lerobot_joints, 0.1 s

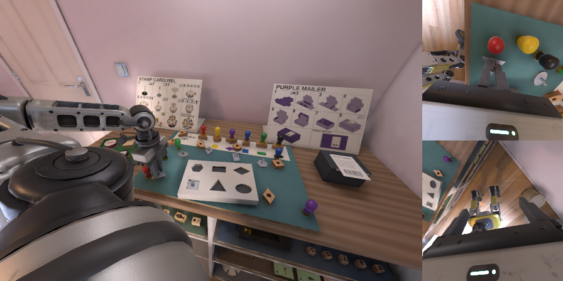R joints 155 39 -109 103 -37 104 -119, 301 -160 394, 0 0 -100, 0 -100 0, 110. L joints 73 125 -89 132 -91 74 -49, 178 464 56, 0 0 -100, 83 56 0, 11. Torso joints 407. Base. Head 50 35. Camera 97 67 438, 53 63 -57, 76 -64 0
{"right_j1.pos": 154.9, "right_j2.pos": 39.4, "right_j3.pos": -109.0, "right_j4.pos": 102.6, "right_j5.pos": -37.3, "right_j6.pos": 104.0, "right_j7.pos": -118.6, "right_grip.pos": 100, "left_j1.pos": 72.7, "left_j2.pos": 125.1, "left_j3.pos": -89.1, "left_j4.pos": 131.8, "left_j5.pos": -91.4, "left_j6.pos": 73.7, "left_j7.pos": -49.0, "left_grip.pos": 10, "t1.pos": 407.4, "forward.pos": 0.0, "left.pos": 0.0, "turn_left.pos": 0.0, "pan.pos": 49.9, "tilt.pos": 35.0}

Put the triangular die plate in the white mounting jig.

{"right_j1.pos": 154.8, "right_j2.pos": 39.3, "right_j3.pos": -109.1, "right_j4.pos": 102.6, "right_j5.pos": -37.4, "right_j6.pos": 103.9, "right_j7.pos": -118.6, "right_grip.pos": 100, "left_j1.pos": 73.0, "left_j2.pos": 122.2, "left_j3.pos": -79.9, "left_j4.pos": 135.0, "left_j5.pos": -86.6, "left_j6.pos": 80.7, "left_j7.pos": -46.2, "left_grip.pos": 0, "t1.pos": 407.4, "forward.pos": 0.1, "left.pos": 0.1, "turn_left.pos": 0.0, "pan.pos": 49.9, "tilt.pos": 35.0}
